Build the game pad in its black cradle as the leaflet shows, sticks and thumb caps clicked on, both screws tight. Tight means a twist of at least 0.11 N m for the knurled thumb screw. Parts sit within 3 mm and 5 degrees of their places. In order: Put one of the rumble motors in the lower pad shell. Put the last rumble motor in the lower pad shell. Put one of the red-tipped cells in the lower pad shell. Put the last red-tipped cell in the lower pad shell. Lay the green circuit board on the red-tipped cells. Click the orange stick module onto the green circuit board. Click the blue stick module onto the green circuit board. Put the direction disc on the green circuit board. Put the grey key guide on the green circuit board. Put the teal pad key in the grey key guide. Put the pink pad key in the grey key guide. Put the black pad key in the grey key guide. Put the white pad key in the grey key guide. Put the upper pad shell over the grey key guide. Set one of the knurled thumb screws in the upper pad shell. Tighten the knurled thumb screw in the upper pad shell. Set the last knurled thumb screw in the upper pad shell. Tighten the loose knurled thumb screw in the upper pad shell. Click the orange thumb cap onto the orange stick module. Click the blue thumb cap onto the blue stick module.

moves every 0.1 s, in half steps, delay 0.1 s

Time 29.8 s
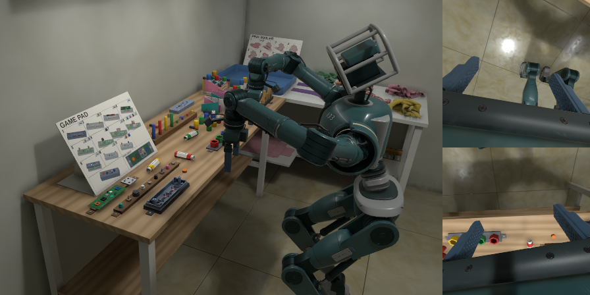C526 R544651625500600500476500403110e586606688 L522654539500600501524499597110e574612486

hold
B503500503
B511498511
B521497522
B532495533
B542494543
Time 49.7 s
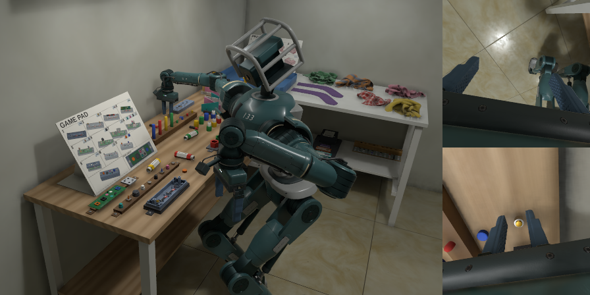C526 R440704761500600500408500540030e508644728 L517652472500600501463499593110e585627472

R503506512
R502512511
R500514504
R500514500
R500510500
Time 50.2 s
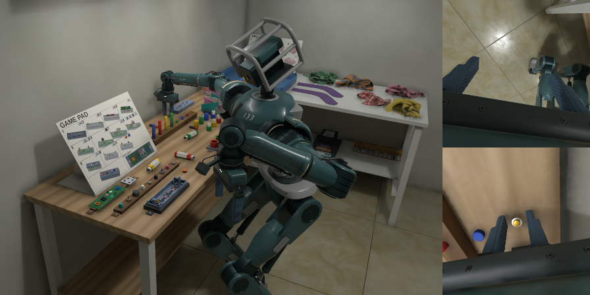C526 R440707763500600500408500540030e507644728 L517652472500600501463499593110e585627472

R500506500
hold
hold
R500500500500500500478
hold
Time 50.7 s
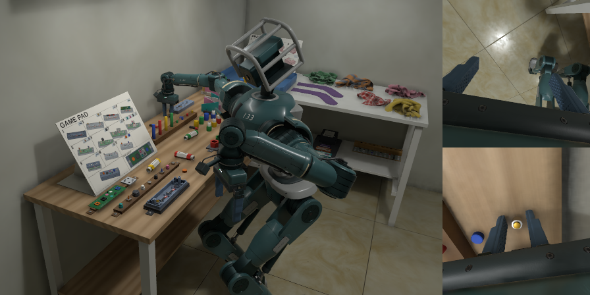C526 R440707763500600500408500540029e506644728 L517652472500600501463499593110e585627472

hold
hold
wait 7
R503498501
hold
hold
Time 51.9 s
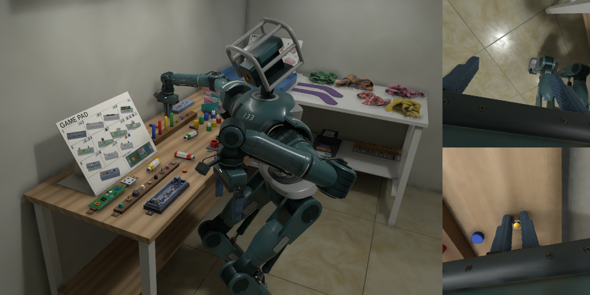C526 R440707763500600500408500540014e507644728 L517652472500600501463499593110e585627472

hold
R499486498e500508500
R501466497
R506446487
R515434474
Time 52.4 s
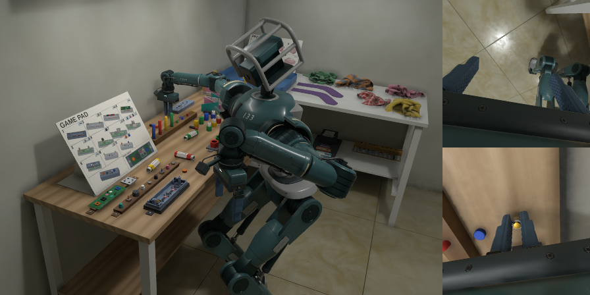C526 R440702762500600500409500540014e509645728 L517652472500600501463499593110e585627472

R524436459
R532446445
R540462431e554520504
R546476418e560514503
R548488407499500498500e565486502
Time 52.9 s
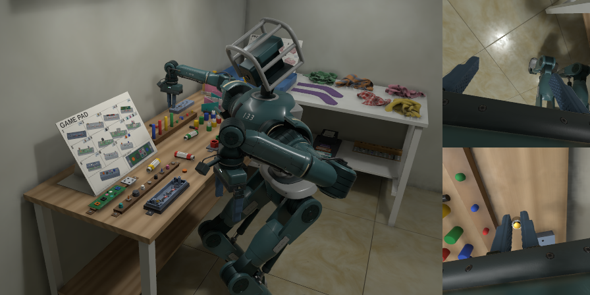C526 R450688746499600501409499541014e523648730 L517652472500600501463499593110e585627472

R549494400e561476500
R541500395e550490497
R533502393
R527502392e518484498
R525500391
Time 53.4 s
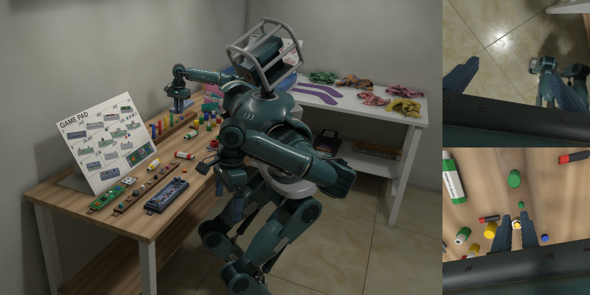C526 R460687722499600501409499540014e535644729 L517652472500600501463499593110e585628472

R521500389
R516502389
R512502389e467500504
R512500389499500498500e448502504
R510500390e437500504
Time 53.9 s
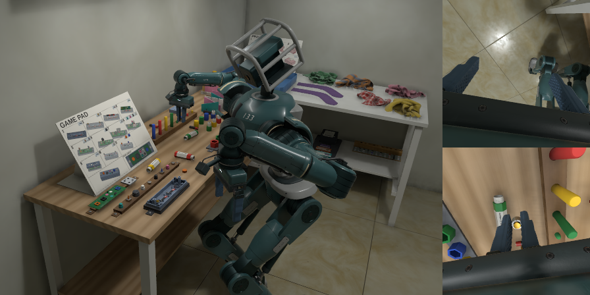C526 R465687692499600501409499540014e528642730 L517651472500600501463499593110e585627472

R510500390e422496499
R508500392e409494493
R507500393
R505500394
R504498392
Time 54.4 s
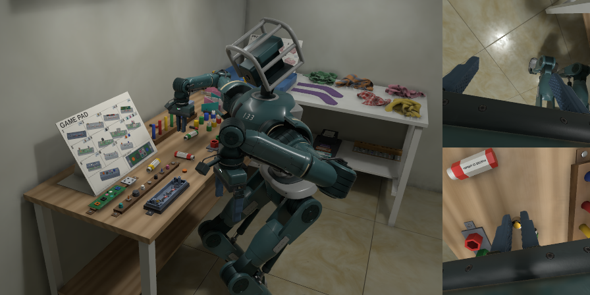C526 R467687660500600500408499540014e502641727 L517652472500600501463499593110e585627472

R504498392500500500500
R502500393
R501500391e379486415 Le500500500
R501500391
R502498393
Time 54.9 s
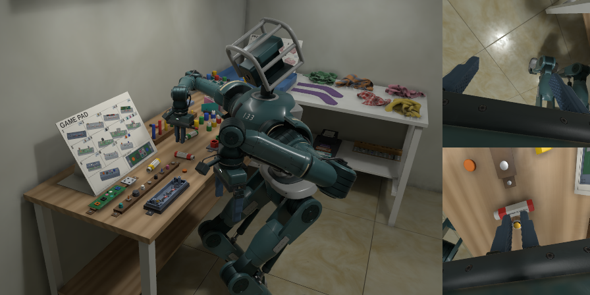C526 R469687633500600500408500540014e469638706 L517652472500600500463500593110e585627472

R501500391500500500500
R501500391
R501500391e443490385
R501500391e457488381
R502504393e469490388
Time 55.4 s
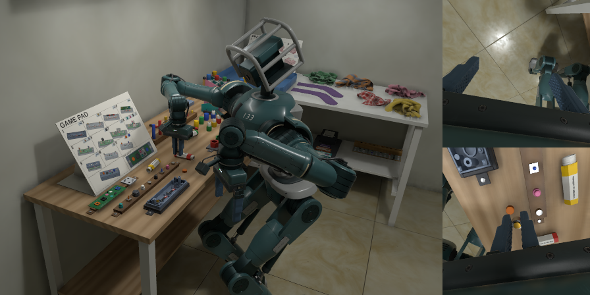C526 R470687604500600500408500540014e451636674 L517652472500600500463499593110e585627472

R503514397e479500393
R502526405
R501540425
R500550451
R499546475 L500500500
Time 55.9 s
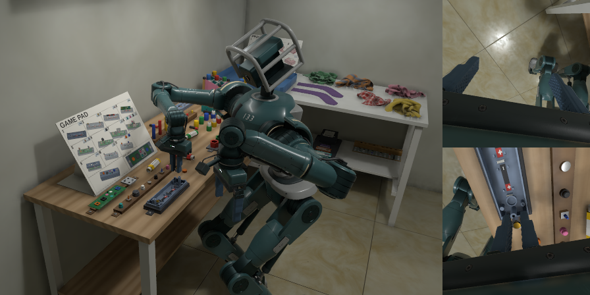C526 R471695578500600500408500540014e448639650 L517652472500600501463499593110e585628472

R499534491
R500516500
hold
hold
R500500500
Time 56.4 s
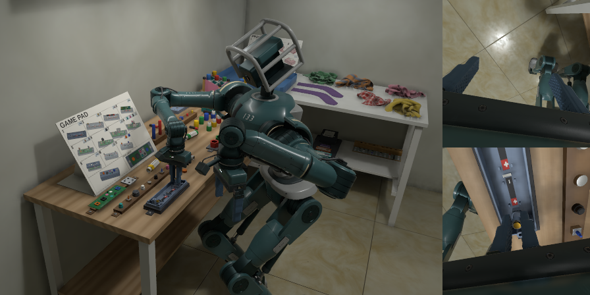C526 R471699577500600500408500540014e448641650 L517652472500600501463499593110e585628472

R500502500
R500514500
R501526502
R499524503
R501516502
R500512500
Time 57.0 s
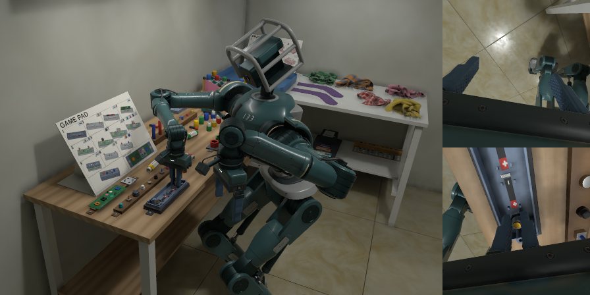C526 R471704578500600500408500540014e448644650 L517652472500600501463499593110e585628472

R500508500
hold
R500508500
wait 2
R500502500
R500498500
R501496502
R502498503
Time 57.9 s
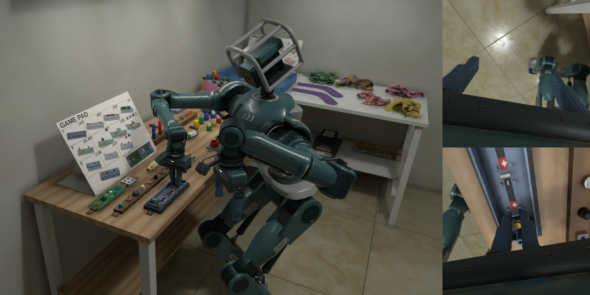C526 R471704578500600500408500540014e448644650 L517652471500600501463499593110e585628472

hold
R500504500
R500506500
R500506500
hold
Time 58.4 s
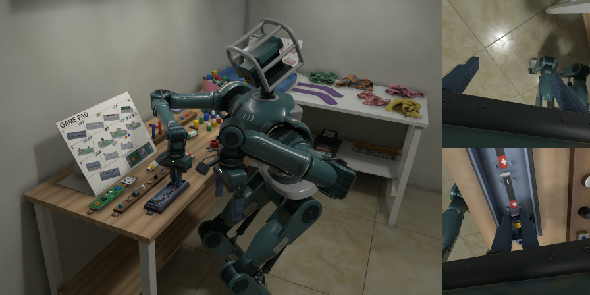C526 R471705578500600500408500540014e448644650 L517652472500600501463499593110e585628472

hold
R500500500500500500510
R500500500500500500504
R500498500
R500484500
R499466503
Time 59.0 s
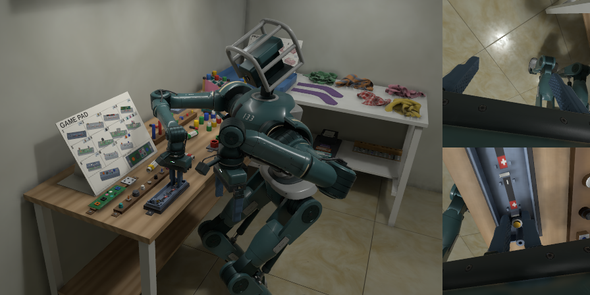C526 R471704578500600500408500540018e448644650 L517652472500600501463499593110e585628472

R498442508498508501500
R495426519497518502510
R488430542497526502500
R482444565497528502500
R477462585497528502500
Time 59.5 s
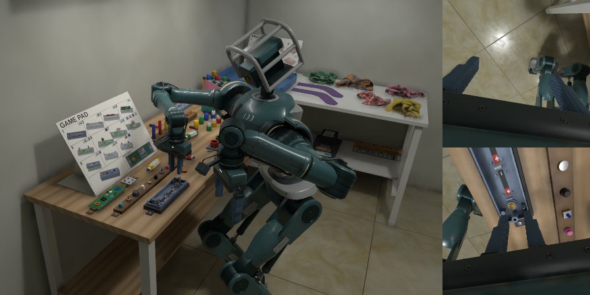C526 R469688585499600497415500553028e448636661 L517652471500600501463499593110e585628472

R472474599498528504500
R471486605498528504500
R471494605497528502500e549498622
R470498608497528502500
R470498608498528504500
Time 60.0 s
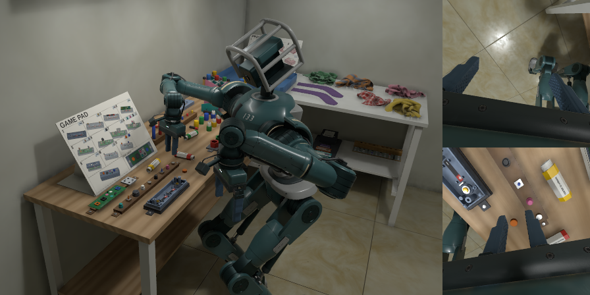C526 R461683612495600495432500573028e460635693 L517651472500600501463499593110e585627472

R470500608498528504500
R469500606498528504500
R467500607499528506500
R467500607499528506500
R470498608499528506500
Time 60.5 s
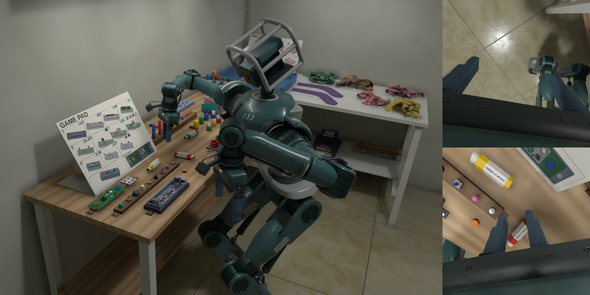C526 R452683641489599494453500588028e483639718 L517652472500600501463499593110e585628472

R470498608498528504500
R469500606499528506500
R467500607499528506500
R467498607499528506500
R467498607500528504500e556510515 Le500498500
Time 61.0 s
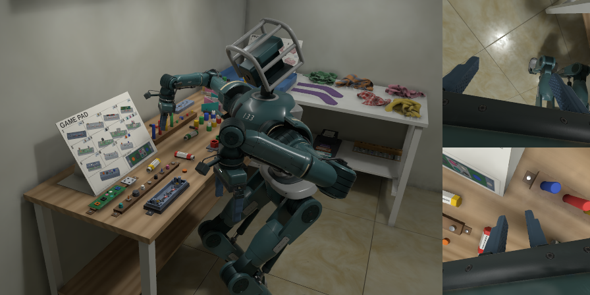C526 R442682673483598496480501598028e506641727 L517652472500600501463499593110e585628472

R467500607501528506500e546512509
R467500607501528506500e540508508
R468504609500528504500e528504504
R469508606500528504500
R468516604501530506500
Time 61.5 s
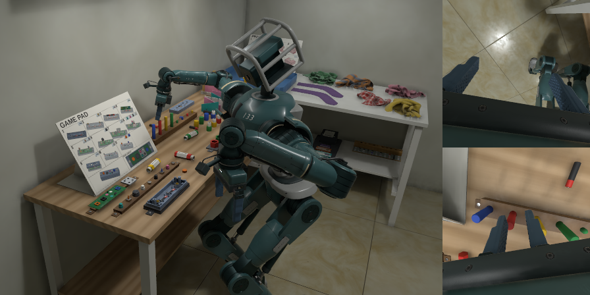C526 R433683703478598501507500600028e515643729 L517652472500600501463499593110e586627472

R469526599501528506500
R474540587501528506500
R480550571501528506500
R485560549503530505500e499504498
R490564530503528505500e496506498
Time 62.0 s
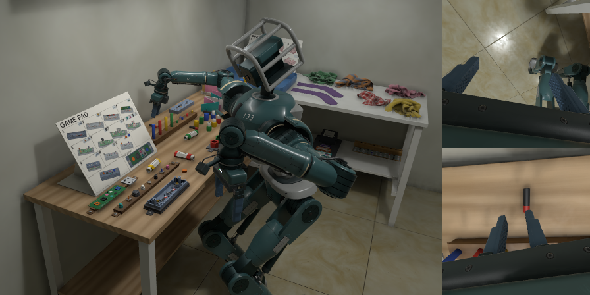C526 R427693723475596508530500595028e516642729 L517652472500600501463499593110e585628472

R494552513503522505500
R498534504502514503500
R500518500501508502500
hold
hold
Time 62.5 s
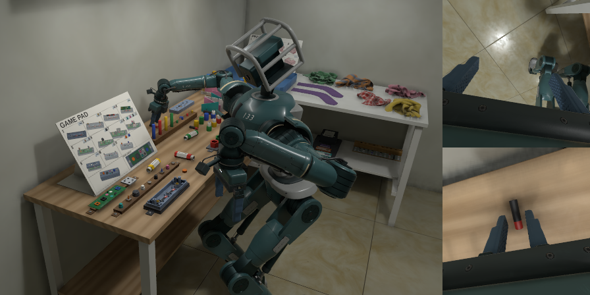C526 R426703726473595513544500590028e516642729 L517652472500600501463499593110e586627472

hold
R497508499500498500500
R496516500
R497518502
R498514501
R500512500
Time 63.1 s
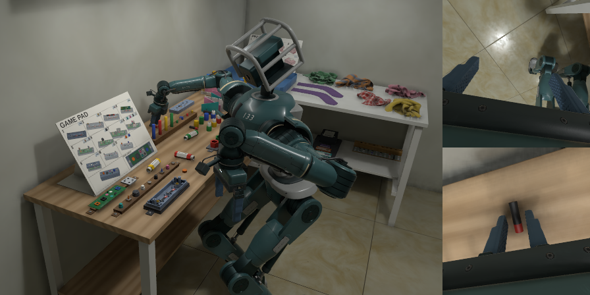C526 R426706726473595513543500590028e515642729 L517652472500600501463499593110e586627472

R499508498
R499504498
hold
hold
R501500502500500500479
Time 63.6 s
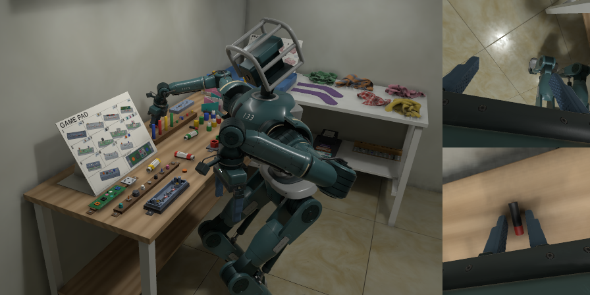C526 R425707726473595513543500590028e514642729 L517652472500600501463499593110e586627472

hold
R500500500
hold
hold
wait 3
R502484499500494500500
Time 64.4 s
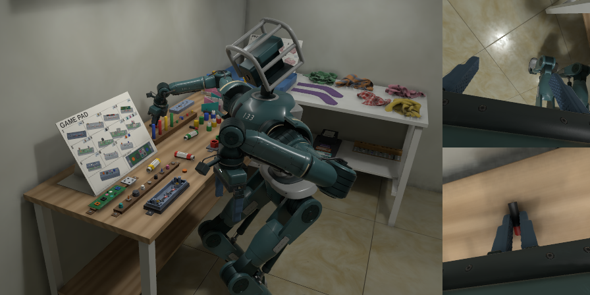C526 R426707726473595513543500590012e514642729 L517652472500600501463499593110e586627472

R501466497500486500500
R503444489500480500500
R504430479500478500500
R506430468500476500500e510506501
R510440459500476500500e504510500
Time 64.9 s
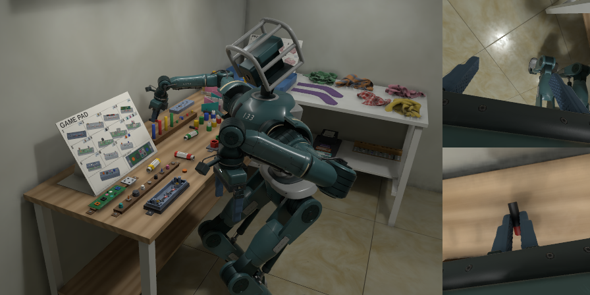C526 R427693722471595508527500596012e517642730 L517652471500600501463499593110e585627472

R511450449499476498500
R512456436499476498500
R516466422500476500500
R518474414500476500500
R520482406500476500500
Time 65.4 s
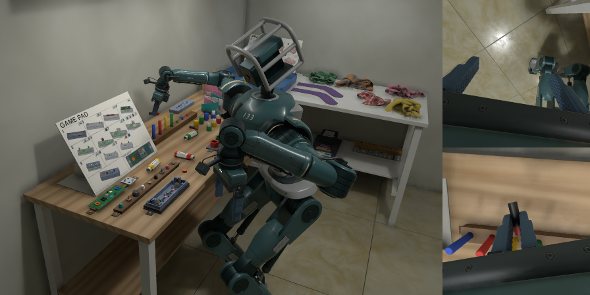C526 R430682704470595502505500600012e517642729 L517652472500600501463499593110e586627472

R520490399500476500500e476502496
R522496395499476498500e473504498
R522502395499476498500e464500494
R520508396500476500500
R520510396500476500500
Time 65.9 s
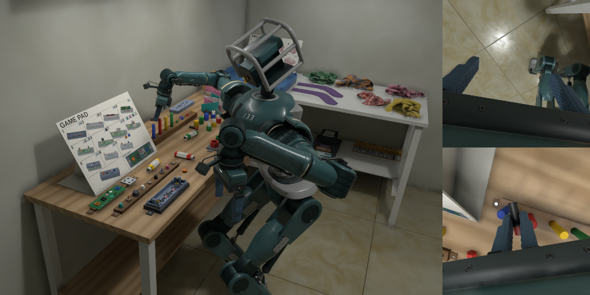C526 R436681675471595496482499598012e508642728 L517652472500600501463499593110e585627472

R520512396499478498500
R522512398497478499500
R520512396498476501500
R520512396500476500500
R520512396500476500500
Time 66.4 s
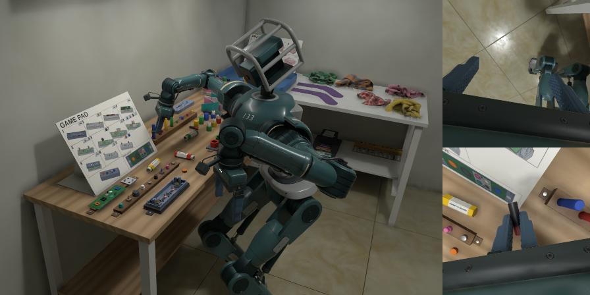C526 R443685647473596489461500592012e489640721 L517651472500600500463499593110e585627472

R522512398500476500500e418494447
R522512398500476500500e416490439
R520512396500476500500e416490428
R520514396500476500500
R520512396500476500500
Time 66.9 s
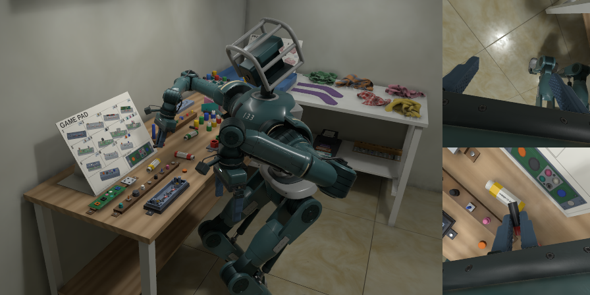C526 R449688619476596484442499581012e467639703 L517652472500600501463499593110e585628472

R520510396498476501500
R519512397498476501500
R519514397500476500500
R520512396500476500500e457502400
R520512396500476500500e466502399
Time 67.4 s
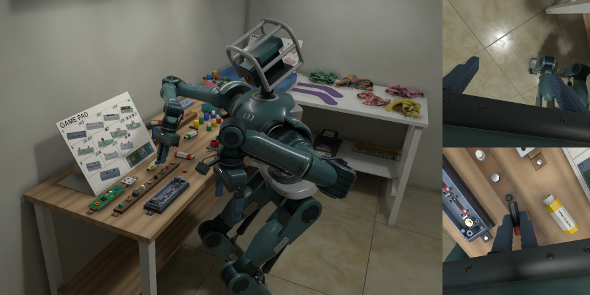C526 R455692590480596479425499566012e451640676 L517651472500600500463499593110e585627472

R519512394497476499500e476500400
R519514394497478499500e483506400
R520514399500478500500e490508400
R517520410500476500500
R514528428498476501500
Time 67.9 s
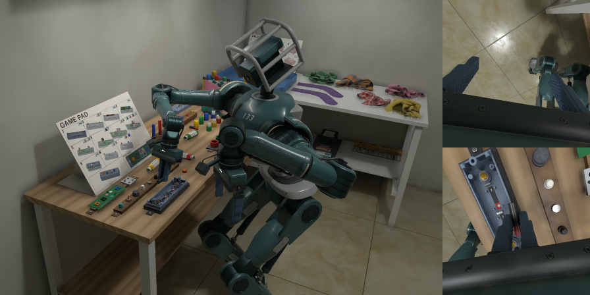C526 R460695565485596475414500550012e448641649 L517651472500600500463499593110e585627472

R507530458498484501500
R502526485498492501500
R499516498
R498506501500498500500
hold
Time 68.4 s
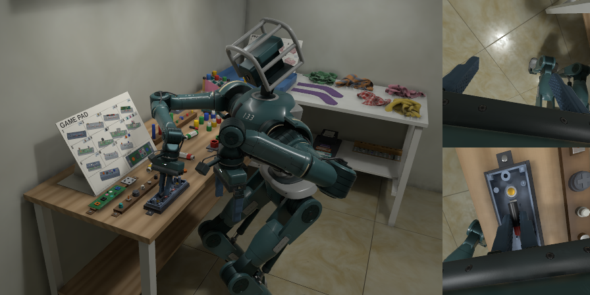C526 R462701557488595473409500541012e448645645 L517652472500600501463499593110e585627472

hold
R501502502
R501504502
R501508502
R501512502
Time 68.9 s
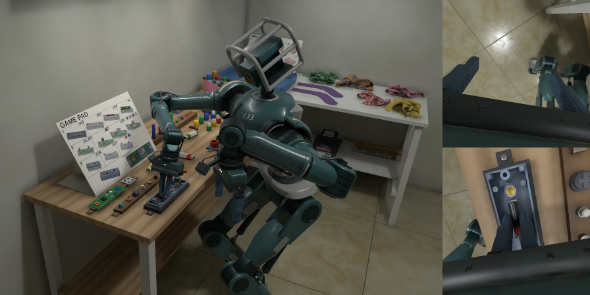C526 R462703557488596473409500541012e448645645 L517652472500600501463499593110e586627472

R500514500
R500512500
R500510500
R500508500
hold
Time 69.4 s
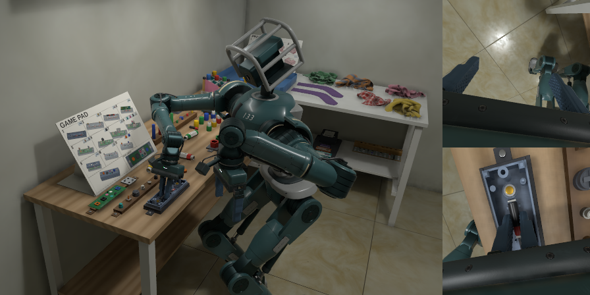C526 R462705557488596473409500541012e448647645 L517652472500600501463499593110e586627472

hold
R500500500500502500510
R500500500500502500507
hold
hold
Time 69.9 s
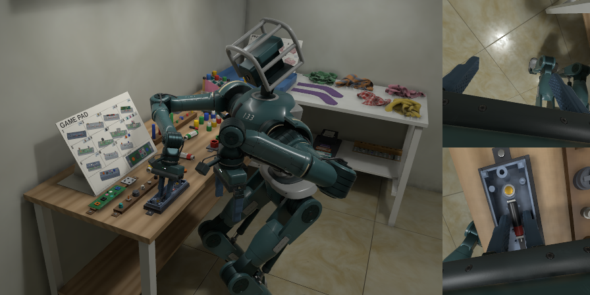C526 R462705557487596473409500541019e448647645 L517652472500600501463499593110e586627472

R500498500
R500486500
R500468500
R498450508502508499500
R498438523503516498503
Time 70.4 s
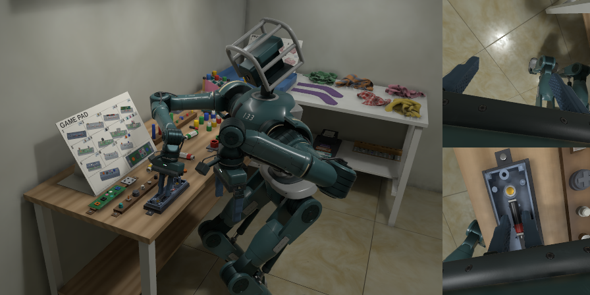C526 R462699558487596474410500544019e448644645 L517652471500600501463499593110e586627472

R496444547503522498500
R492458571503526498500
R490474591505528497500
R487486602505526497500e507484592
R488498606504526495500
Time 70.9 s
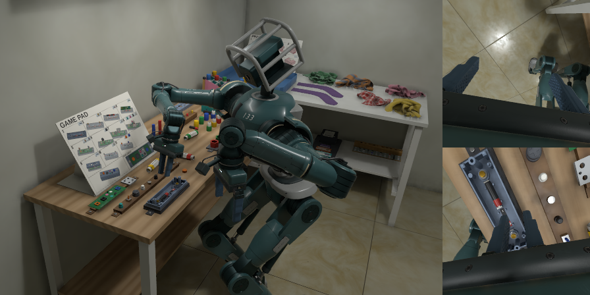C526 R459689581484597481424500565022e448638662 L517652471500600501463499593110e586627472

R489502608504526495500
R489504608505526497500
R488504606505526497500
R491504607504526495500
R492504608504526495500
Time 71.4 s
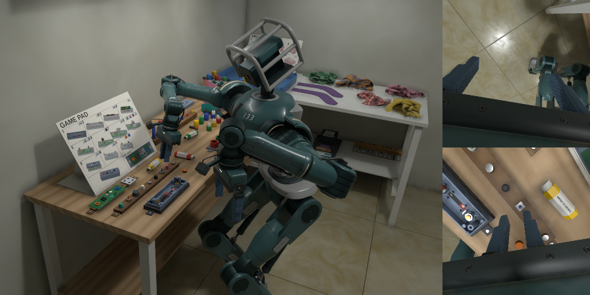C526 R455690610484598488442500582022e457639689 L517652471500600501463499593110e586627472

R493504607502526496500
R497504605502526496500
R499504606504526495500
R502504607503526493500
R507504606501526494500
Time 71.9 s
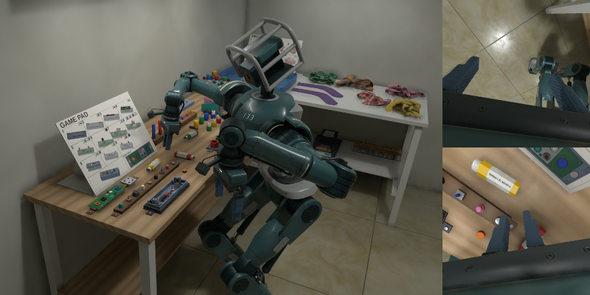C526 R454691636485599494461500592022e478640714 L517652471500600501463499593110e586627472

R508504605502526496500
R511504606502526496500
R514504607501526494500
R517504607501528494500e610508533 Le500500500
R520504605501528494500e608512523
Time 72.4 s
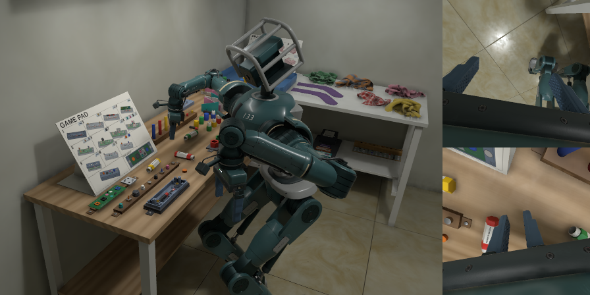C526 R458692669489599498488500599022e508641728 L517652472500600501463499593110e586627472

R522504601501526494500e603508514
R523504603501526494500e597508506
R526504604500526496500
R529504604500526496500
R529502604501526494500
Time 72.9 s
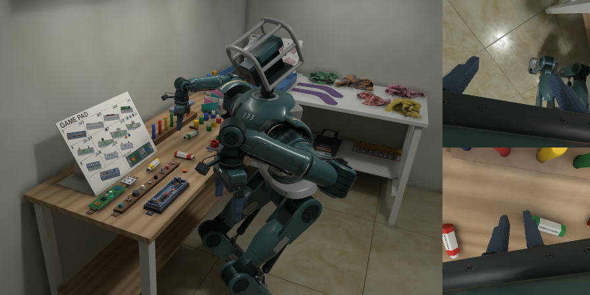C526 R465693697494600500513501599022e535643729 L517652472500600501463499593110e586627472

R528502603501526494500e564504489
R528504603500526496500
R530506602500526496500
R527506594500526496500
R522508578500526496500e517504494
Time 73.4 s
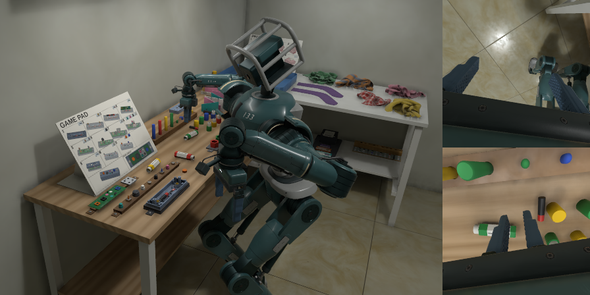C526 R471694722498600500534500594022e548642726 L517652472500600501463499593110e586627472

R513514551500520496500e506502499
R506518525501514497500e502504499
R502512508e500500500
R501504502500502500500
hold
